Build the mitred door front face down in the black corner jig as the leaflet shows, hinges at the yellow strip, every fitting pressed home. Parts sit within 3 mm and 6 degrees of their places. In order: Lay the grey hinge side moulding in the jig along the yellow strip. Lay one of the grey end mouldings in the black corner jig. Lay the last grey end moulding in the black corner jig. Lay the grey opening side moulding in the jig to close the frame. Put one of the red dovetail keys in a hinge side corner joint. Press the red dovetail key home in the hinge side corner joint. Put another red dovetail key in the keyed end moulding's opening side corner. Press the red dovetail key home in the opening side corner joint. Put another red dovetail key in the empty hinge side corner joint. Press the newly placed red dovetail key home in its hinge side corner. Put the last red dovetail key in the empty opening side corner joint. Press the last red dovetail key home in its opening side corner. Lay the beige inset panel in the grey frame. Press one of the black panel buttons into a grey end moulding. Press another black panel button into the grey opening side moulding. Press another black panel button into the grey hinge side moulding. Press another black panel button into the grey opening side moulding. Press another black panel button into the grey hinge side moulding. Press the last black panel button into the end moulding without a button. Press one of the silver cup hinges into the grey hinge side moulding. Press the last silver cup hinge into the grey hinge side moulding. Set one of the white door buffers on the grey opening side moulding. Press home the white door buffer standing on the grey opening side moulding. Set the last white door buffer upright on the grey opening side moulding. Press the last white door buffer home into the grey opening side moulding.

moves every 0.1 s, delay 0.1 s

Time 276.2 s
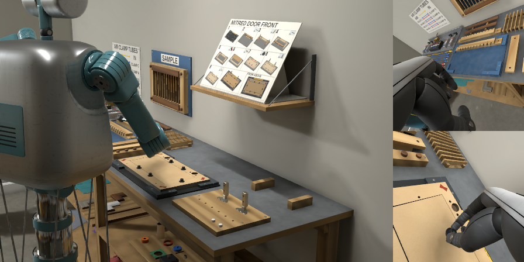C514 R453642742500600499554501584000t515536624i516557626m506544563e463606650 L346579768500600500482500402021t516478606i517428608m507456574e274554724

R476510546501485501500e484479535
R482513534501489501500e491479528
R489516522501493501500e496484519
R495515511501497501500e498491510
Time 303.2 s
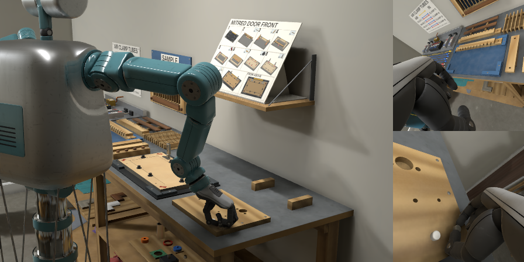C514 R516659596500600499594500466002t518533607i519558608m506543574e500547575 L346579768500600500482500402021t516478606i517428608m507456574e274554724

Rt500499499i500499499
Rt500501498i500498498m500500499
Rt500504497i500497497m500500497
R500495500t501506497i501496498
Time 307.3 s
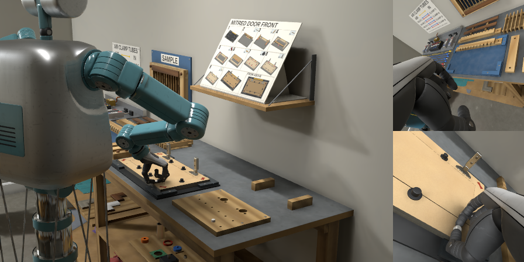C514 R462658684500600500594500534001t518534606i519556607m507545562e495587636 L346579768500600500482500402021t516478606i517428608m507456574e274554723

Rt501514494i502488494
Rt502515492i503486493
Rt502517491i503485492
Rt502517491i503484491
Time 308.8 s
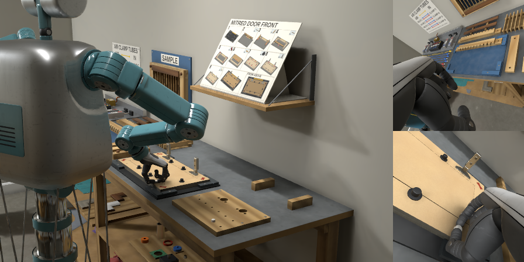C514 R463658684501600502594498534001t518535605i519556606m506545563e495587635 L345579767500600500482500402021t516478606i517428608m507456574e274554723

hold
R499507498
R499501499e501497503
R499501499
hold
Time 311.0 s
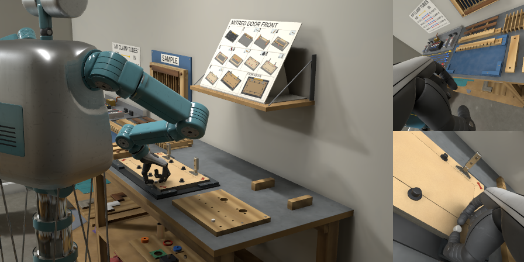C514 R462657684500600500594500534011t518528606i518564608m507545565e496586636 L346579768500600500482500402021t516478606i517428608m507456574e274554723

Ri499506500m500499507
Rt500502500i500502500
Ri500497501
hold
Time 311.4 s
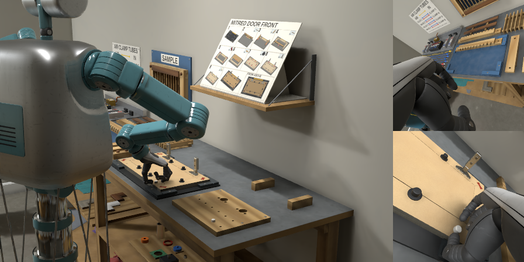C514 R462657684500600500594500534014t518527606i517571607m507543573e496586636 L346579768500600500482500402021t516478606i517428608m507456574e274554723

Ri501496501
Ri501497500m500500501
R500500500
R499496499499500501500i500498500
R498491499499499502500i499500500
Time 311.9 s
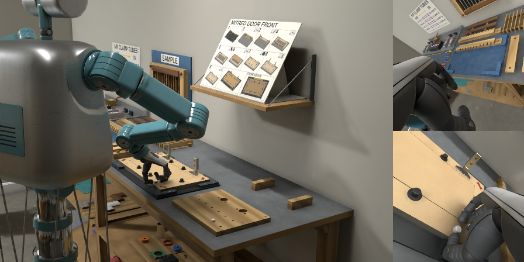C514 R462657684500600500594500534012t518528607i518566608m506543574e496586636 L346579768500600500482500402021t516478606i517428608m507456574e274554723

R499487499
R500486499i500501500
R501489500i500501500
R500493501
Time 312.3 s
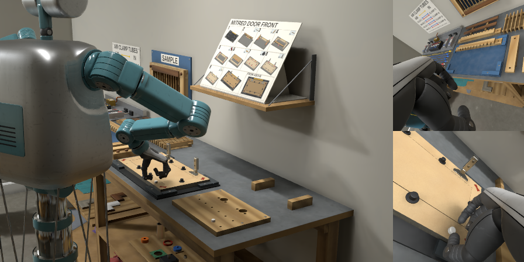C514 R462652683498600499594502535012t518528607i517566608m507543574e497584635 L346579768500600500482500402021t516478606i517428608m507456574e274554723

hold
R500499500
hold
hold
hold
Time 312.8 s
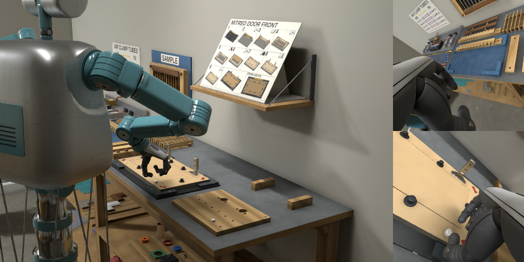C514 R462651683498600499594502535012t518528607i517566608m507543574e497584635 L346579768500600500482500402021t516478606i517428608m507456574e274554723

Rt507503501i499506503m500500502
Rt529518501i499526509m499503520
Rt545536493i502552505m497538549
Rt542552479i508565489m497591538
Rt518557468i510551481m499602511
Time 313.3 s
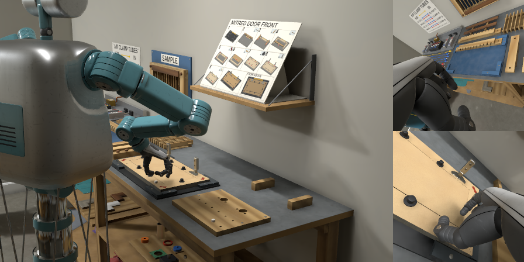C514 R462651683498600499594502535016t553549607i517603617m504557611e497584635 L346579768500600500482500402021t516478606i517428608m507456574e274554723

Rt496546470i508523487m501573484
Rt491527480i504507493
Rt493510492i499495505m500503497
Rt496492506i493472520m499470516
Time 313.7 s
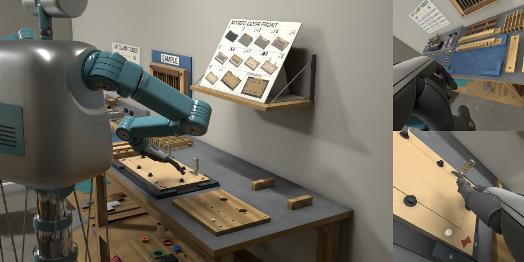C514 R462651683498600499594502535027t561601574i526639601m504647608e497584635 L346579768500600500482500402021t516478606i517428608m507456574e274554723

Rt491475514i490438528m500424511
Rt480461513i493418518m502403475
Rt468454501m503427454
Rt472463495i501467498
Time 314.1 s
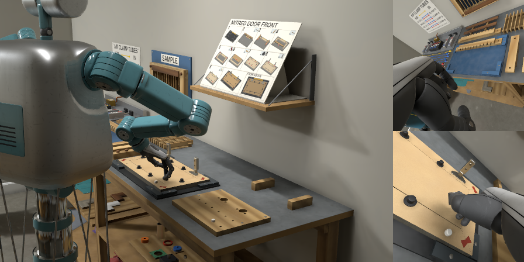C514 R462651683498600499594502535000t546574588i516571629m504558608e497584635 L346579768500600500482500402021t516478606i517428608m507456574e274554723

Rt482479495i501490498
Rt493492497i500498500m500498493
R500500500500501500500t496496498m500500495
R500497500499508503500i500498499
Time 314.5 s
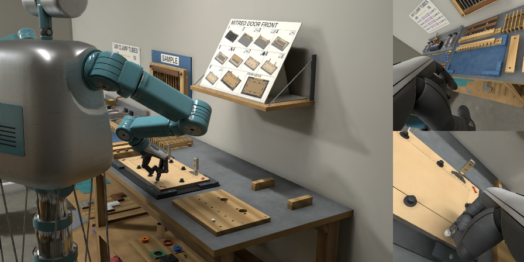C514 R462651683498600499594502535000t523547582i517553626m506543577e497584635 L346579768500600500482500402021t516478606i517428608m507456574e274554723

R500493500498518508500
R501492500498523510500i500496499e500501500
R501494500498523509500e500501500
R501497500499516506500e499501500
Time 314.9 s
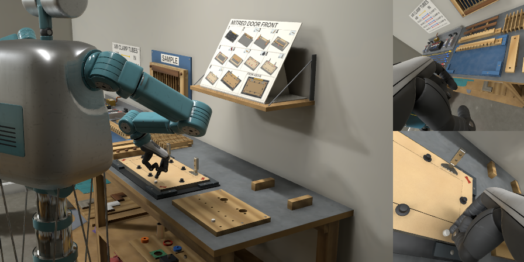C514 R462648683488599499599513510000t521544581i517550625m506543574e497584635 L346579768500600500482500402021t516478606i517428608m507456574e274554724

R500499500499508503500
R500500500500502501500
hold
hold
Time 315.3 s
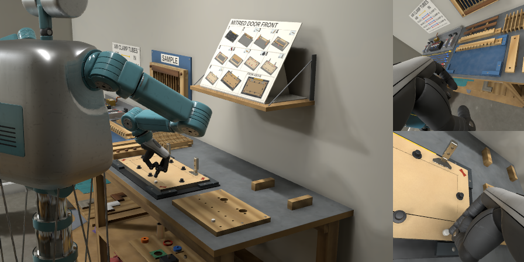C514 R462648683483599500599517499000t521544581i517548625m506543574e497585635 L346579768500600500482500402021t516478606i517428608m507456574e274554724

R501504500500499500500
R501509500
R501515500
R501517500
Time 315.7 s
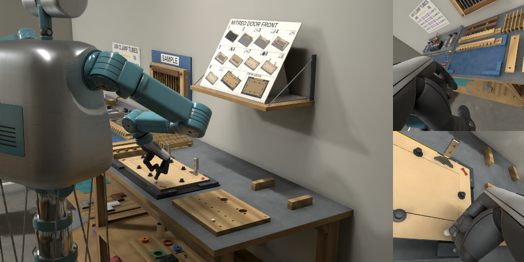C514 R462650683483599500599517500000t521544581i517548625m506543574e497585635 L346579768500600500482500402021t516478606i517428608m507456574e274554724

R499513498500499500500
hold
Ri499505502
Ri499506502
Ri499507502
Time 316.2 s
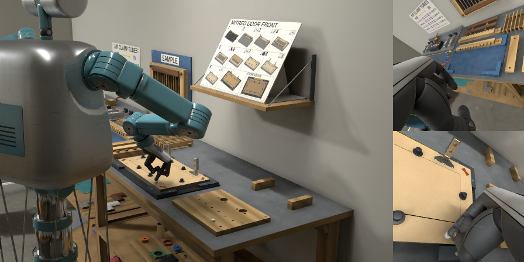C514 R463651683484599501599516501000t521544581i518543623m506543574e497586634 L346579768500600500482500402021t516478606i517428608m507456574e274554723

hold
Ri499506502
R497507499i499507503
R496503500i499508503
R496497500i499508503
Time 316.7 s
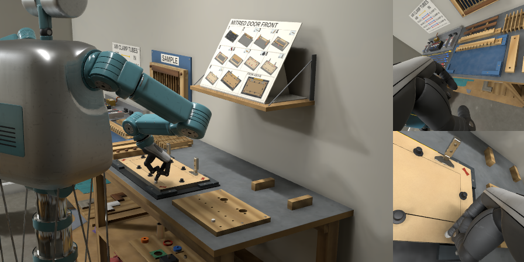C514 R463651683484599501599516501000t521543581i518544623m506543574e497586634 L346579768500600500482500402021t516478606i517428608m507456574e274554724

R497490500i498509503
R500483500i498507502
R500478500i500499500
R500482500i501496499e504492504
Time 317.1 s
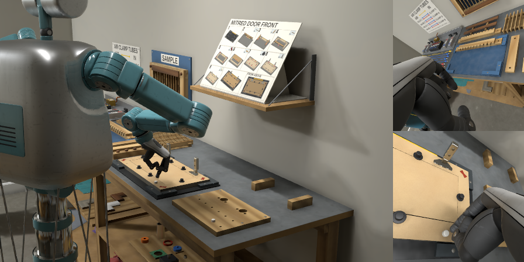C514 R462646683483599500599517501000t521544581i516554626m506543574e497585634 L346579768500600500482500402021t516478606i517428608m507456574e274554724

Ri501495498
hold
hold
R500500500
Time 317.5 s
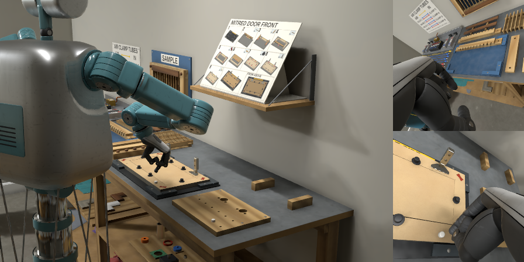C514 R462643683483599500599517501000t521544581i517548624m506543574e498583635 L346579768500600500482500402021t516478606i517428608m507456574e274554724

R499499501
R497499503500499501500
R494498505501498503500e498503499
R491496507502497504500e496506498
R488495509502496505500e495508498
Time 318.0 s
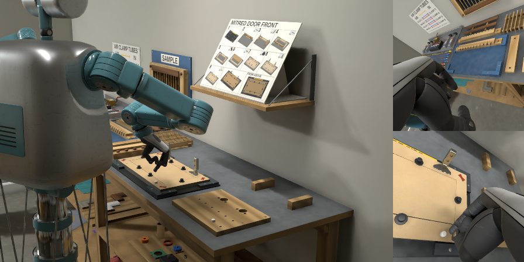C514 R461642685482598500598518502000t521544581i517548624m506543574e498583636 L346579768500600500482500402021t516478606i517428608m507456574e274554724

R486493512503495506500e494510499
R485491515503494507500e493512498
R484489516504493508500e491513497
R484487517505493509500e490514496
